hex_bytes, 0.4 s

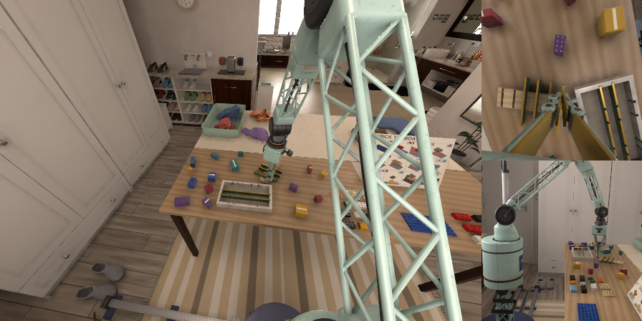R 175 718 648, 0 100 0, -51 0 -86, 4. Base. Camera 783, 0 67 74, 100 0 0

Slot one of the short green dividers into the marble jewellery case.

6469AD6CA80A80E1D9FFF800800800
